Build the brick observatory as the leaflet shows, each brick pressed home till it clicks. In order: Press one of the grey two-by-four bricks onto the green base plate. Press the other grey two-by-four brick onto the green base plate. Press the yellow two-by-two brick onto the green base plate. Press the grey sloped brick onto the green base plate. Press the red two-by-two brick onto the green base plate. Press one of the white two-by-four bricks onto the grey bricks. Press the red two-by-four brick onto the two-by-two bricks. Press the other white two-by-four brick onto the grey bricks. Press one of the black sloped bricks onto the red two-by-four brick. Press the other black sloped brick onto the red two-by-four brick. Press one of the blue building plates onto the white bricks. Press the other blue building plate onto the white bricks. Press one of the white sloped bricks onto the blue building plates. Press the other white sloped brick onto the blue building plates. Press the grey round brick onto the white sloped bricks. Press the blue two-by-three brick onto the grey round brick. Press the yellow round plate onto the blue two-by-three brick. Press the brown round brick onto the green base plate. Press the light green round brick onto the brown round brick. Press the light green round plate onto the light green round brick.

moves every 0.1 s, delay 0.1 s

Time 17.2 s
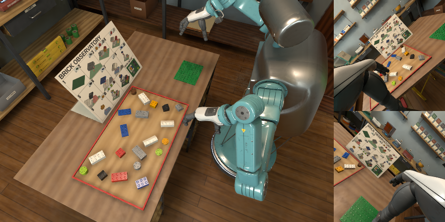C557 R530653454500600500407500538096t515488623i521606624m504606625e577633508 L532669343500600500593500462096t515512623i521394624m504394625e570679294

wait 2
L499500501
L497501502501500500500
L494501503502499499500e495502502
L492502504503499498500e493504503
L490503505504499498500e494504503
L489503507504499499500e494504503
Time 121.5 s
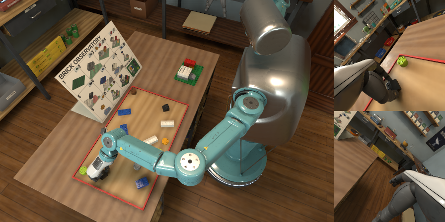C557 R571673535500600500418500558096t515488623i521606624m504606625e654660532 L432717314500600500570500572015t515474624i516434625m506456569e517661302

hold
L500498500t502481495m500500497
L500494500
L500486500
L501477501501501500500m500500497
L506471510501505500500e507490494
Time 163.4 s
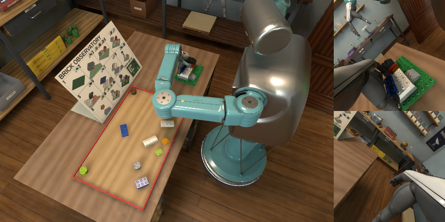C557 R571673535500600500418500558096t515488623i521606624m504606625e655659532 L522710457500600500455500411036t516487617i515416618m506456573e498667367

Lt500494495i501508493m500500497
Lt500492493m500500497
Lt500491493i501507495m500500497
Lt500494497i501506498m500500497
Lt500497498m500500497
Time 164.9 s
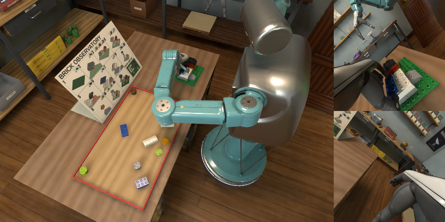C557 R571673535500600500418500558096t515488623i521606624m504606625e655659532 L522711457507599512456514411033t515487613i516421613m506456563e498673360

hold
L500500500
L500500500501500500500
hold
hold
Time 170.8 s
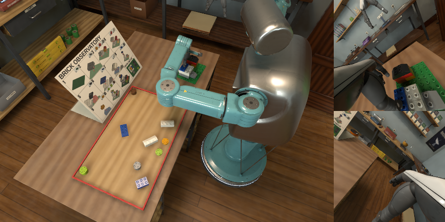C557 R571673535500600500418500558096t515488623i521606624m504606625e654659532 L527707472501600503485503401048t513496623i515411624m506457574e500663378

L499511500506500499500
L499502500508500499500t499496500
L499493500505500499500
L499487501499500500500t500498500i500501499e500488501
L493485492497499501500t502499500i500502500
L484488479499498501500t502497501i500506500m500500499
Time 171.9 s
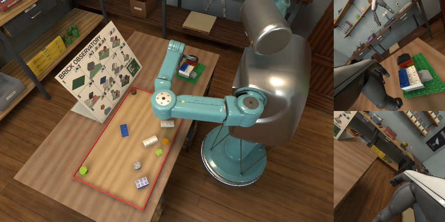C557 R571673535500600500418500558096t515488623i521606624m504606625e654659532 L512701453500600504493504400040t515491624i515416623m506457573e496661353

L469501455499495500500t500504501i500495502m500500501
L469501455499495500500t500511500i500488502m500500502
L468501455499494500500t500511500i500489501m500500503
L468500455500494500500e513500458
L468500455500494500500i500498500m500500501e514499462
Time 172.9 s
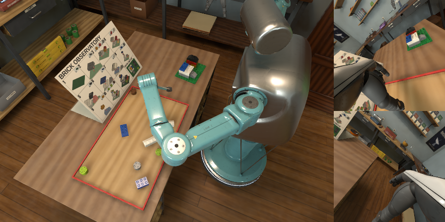C557 R571673535500600500418500558096t515488623i521606624m504606625e654659532 L478701405499600504513504401048t515497623i515411624m506457574e509662313

L468501455499495500500t500499498i500501498m500499500e513500482
L468500455500495500500t500497501i500504499m500500499e512501485
L468500455500494500500t500493501i500507500m500500497e510500488
L469504454500494500500t500500499i500499499m500501500e508500490
L469508455499494500500t501500500i500500499e506501493
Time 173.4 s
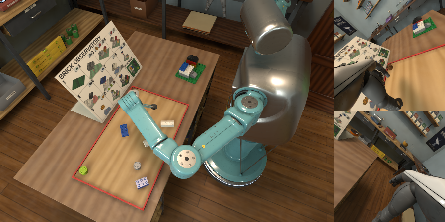C557 R571673535500600500418500558096t515488623i521606624m504606625e655659532 L461701382499600504523504403040t515491624i515416624m506456572e515662305

L473513462499495500500t500498500i500502500m500500499
L480517472t500494501i500506500m500500497
L489519484500498500500t500495500
L495516493m500500497
L499510498m500500497
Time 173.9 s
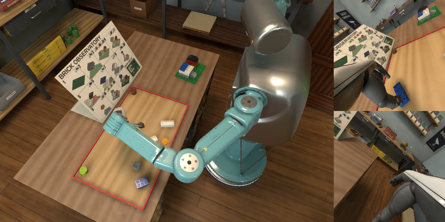C557 R571673535500600500418500558096t515488623i521606624m504606625e655659532 L451709367499600504529504404034t516487624i515420623m506457571e516664304

L500504500m500500497
Lm500500497
Lm500500497
Lm500500497
Lm500500497
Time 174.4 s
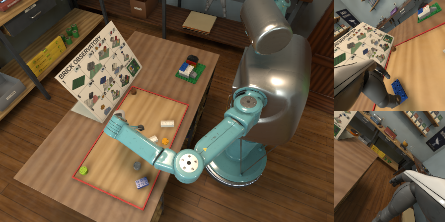C557 R571673535500600500418500558096t515488623i521606624m504606625e655659532 L450710366499600504529504404034t516487623i515420623m506456566e516664304

Lm500499498
L500500500499500500500m500499498
L500500500497500500500m500499499
L499500500496500499500
hold
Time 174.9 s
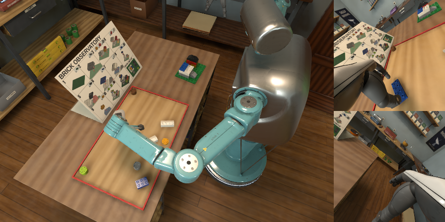C557 R571673535500600500418500558096t515488623i521606624m504606625e655659532 L450710366499600501529501404034t516487623i515420623m506455563e515664305

hold
hold
L500500500t497499500
Lt500507499i500492499m500501512
Lt500506500i500494500m500501511
Lt501502501i500499500m500500507
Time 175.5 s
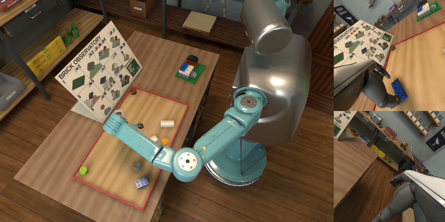C557 R571673535500600500418500558096t515488623i521606624m504606625e655659532 L450710366500600500529500404038t515490623i515416622m506457569e515664305

Lt500504498i500498499m500500503
Lt500501500i500501500m500500501
Lt500497501i500503500m500500499
Lt500502500i500498500m500500501
Lt500501498m500500501
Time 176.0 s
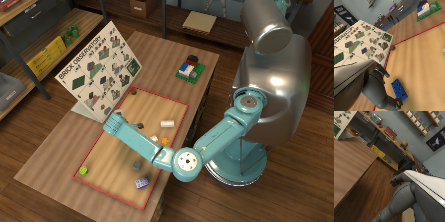C557 R571673535500600500418500558096t515488623i521606624m504606625e655659532 L450710366500600500529500404040t515492624i515416622m506456573e515664305

L500502500t500503497
L499505501501502500500t498501498
L498511501
L498519501t498500500
L499521500500501500500
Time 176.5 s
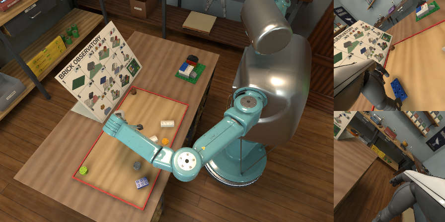C557 R571673535500600500418500558096t515488623i521606624m504606625e655659532 L450713366500600501528501404044t514494621i515413622m506457574e514666306

L500517500
L500512500t502496494i500505492
L500510500t502495491
L500509500t502495492i500504493
Lt501497497i501500500
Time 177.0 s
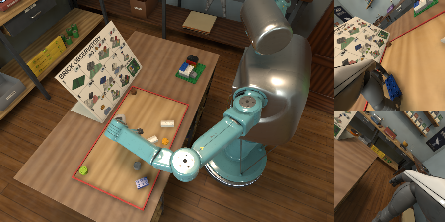C557 R571673535500600500418500558096t515488623i521606624m504606625e655659532 L450721366500600501527501404039t514490615i515417615m506457574e514668306

Lt500498503i500503502m500500499
Lt500497504i500505502m500500497
Lt500496502i500506499
L501505499499500499500t501495499i501506497m500500497
Lt500495499i501505498m500500497
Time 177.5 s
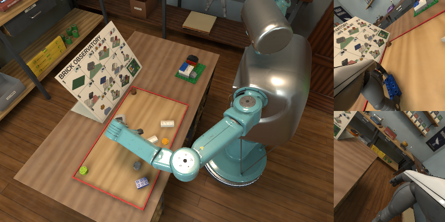C557 R571673535500600500418500558096t515488623i521606624m504606625e655659532 L450721367500600501527501404037t515490616i515418615m506456572e514668306

hold
Lm500500497
L500503500
L500498500
L500492500
L500481500501500500500
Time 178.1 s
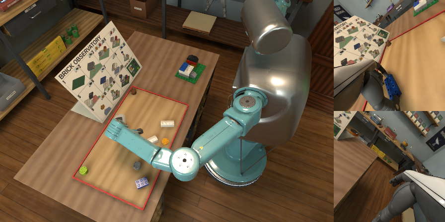C557 R571673535500600500418500558096t515488623i521606624m504606625e655659532 L449720367500600500527500404035t514488615i516420614m506456568e514667306

L503472503501501500500t501496499i500503499e500489498
L513469515500504500500m500499499e499487499
L524471527500507500500t501495499i500504499m500499498
L531479536500508500500t500494499i500506499m500500497
L535488540500509500500m500500497
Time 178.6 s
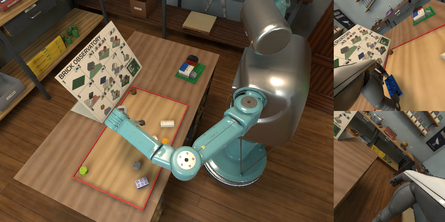C557 R571673535500600500418500558096t515488623i521606624m504606625e654659532 L456707374500600500521500402035t515487614i515420614m506455566e514663306

L537496542500510500500
L537499542500511499500i501506499m500499498
L537500541500510499500e490499513
L537500541501510499500e489498515
L537500541501510500500
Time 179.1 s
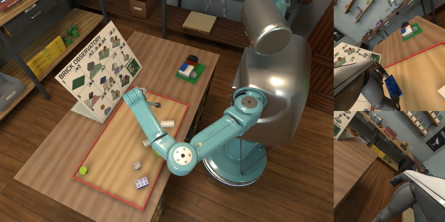C557 R571673535500600500418500558096t515488623i521606624m504606625e654659532 L476705396500600500503500400035t515488614i515420614m506455563e509663312

L537500542500510500500
L537500542500510500500
L537500542501511499500
L537500541501511499500e486499531
L536500541500510500500
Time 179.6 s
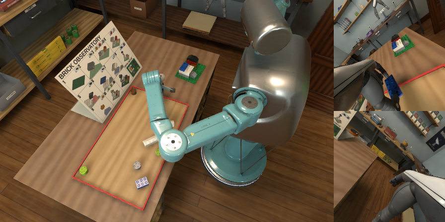C557 R571673535500600500418500558096t515488623i521606624m504606625e654659532 L496705417501600500484500401035t515488614i515420614m506455563e502663326

L536500541500510500500
L537501542501510500500
L537500542501510500500
L537499541500510500500e493497546
L536500541500510500500e496496548
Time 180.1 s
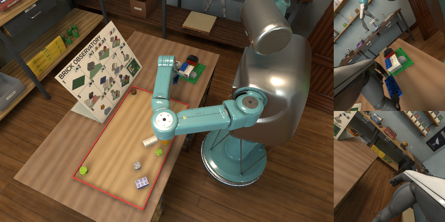C557 R571673535500600500418500558096t515488623i521606624m504606625e654659532 L515705439500600500466500406035t515488614i515420614m506455563e496663349

L536501541501510500500e500499548
L532502536501509500500e503501543
L526505529501507500500t498494499i501506498
L515509517
L506511507
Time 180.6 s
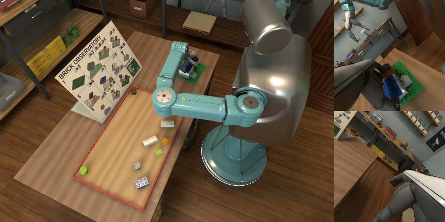C557 R571673535500600500418500558096t515488623i521606624m504606625e654659532 L531706457500600500452500412035t514488614i515420614m506455563e498664369

L502507501500501500500
hold
L500500500t501493499
hold
hold
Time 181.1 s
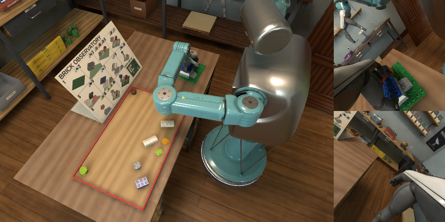C557 R571673535500600500418500558096t515488623i521606624m504606625e654659532 L532709458500600500451500413035t513488614i515420613m506455563e498665370

hold
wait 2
L499500501499499500500
L499500502498498501500
L500502502
L500503502
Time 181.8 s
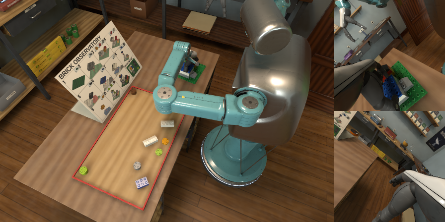C557 R571673535500600500418500558096t515488623i521606624m504606625e654659532 L532709458499600498453498412035t514488614i515420613m506455563e498664371

L500503501
L499502501
hold
L499501501
L500501501
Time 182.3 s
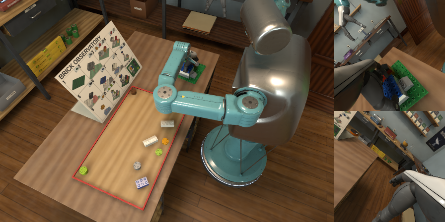C557 R571673535500600500418500558096t515488623i521606624m504606625e654659532 L532710459499600498453498412035t514488614i515420613m506455563e498665371

L500502501
L500504500
L500505499t501496499i500503500
L500505499i500502500m500501502
hold
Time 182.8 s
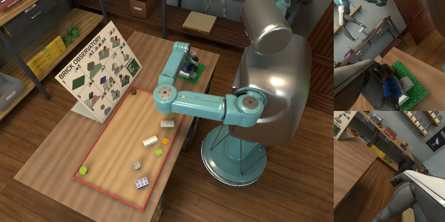C557 R571673535500600500418500558096t515488623i521606624m504606625e654659532 L532710459499600499453499412035t514488613i515421612m506455563e498665371

Lt502496500m500501503
hold
hold
L500508500m500500502
L500511500498499501500m500500503
L500514499497499501500
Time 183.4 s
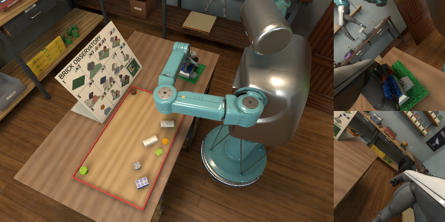C557 R571673535500600500418500558096t515488623i521606624m504606625e654659532 L532711459499600498453498412036t514489613i515420612m506456567e498665371

L500516499497500501500t501495499i500504499
Lm500500501
hold
hold
L499506499500500499500t501496500i500503500
L499501499500500498500t500499500i500501500
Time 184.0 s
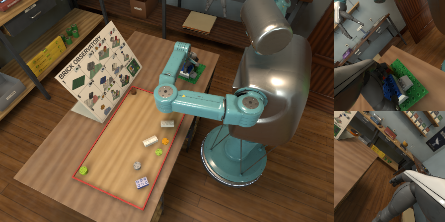C557 R571673535500600500418500558096t515488623i521606624m504606625e654659532 L532712459498600497453496412036t514489612i515420611m506456569e499665372

L499499499t500501501i500500501
Lt500501502i500499503
L500499499t500503504i500498504
L500498499t500503504i500497505
L499494500501500499500t500505507i500494509m500500501
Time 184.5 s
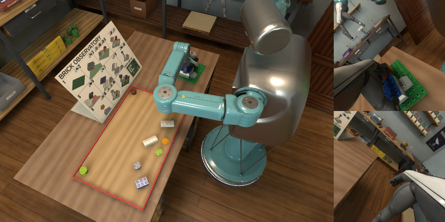C557 R571673535500600500418500558096t515488623i521606624m504606625e654659532 L532711459499600497453497412040t514492615i515417615m506456569e499665372

L499489500502500499500t501503506i501494509m500500503
L500483500i500497505m500500504
L501478500501500500500t501499502e499486499
L501481500t501499500i500501499m500500502
L500487500
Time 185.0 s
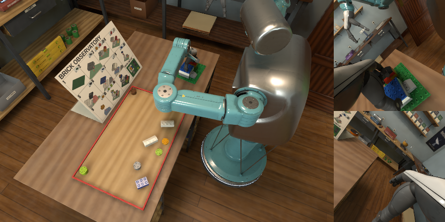C557 R571673535500600500418500558096t515488623i521606624m504606625e654659532 L532703459500600499453499412045t515494622i515412623m506456573e498661371

Lt499501500m500500501
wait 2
L500500500t499500500
hold
Lt501502501i500497501
Lt502507502i500492502
Lt502512502i500486502
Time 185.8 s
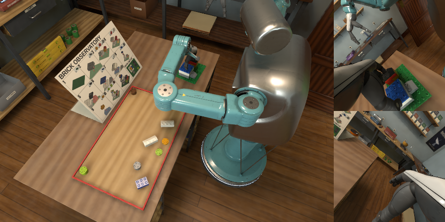C557 R571673535500600500418500558096t515488623i521606624m504606625e654659532 L532701459500600499453499412048t514496622i515410623m506456574e498660371

Lt501514501i500487501
Lt501511500i500494500
Lt499506499i500497499
hold
Lt499501500
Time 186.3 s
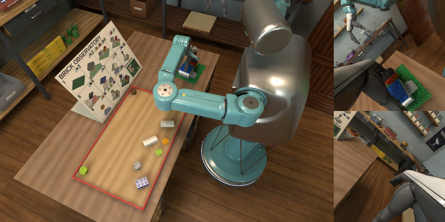C557 R571673535500600500418500558096t515488623i521606624m504606625e654659532 L532701459500600499453499412070t515512623i515397625m506456574e498660371

hold
hold
hold
L498497493500502500500t500494502i500506501
L495495485501505500500t500489502i500511501
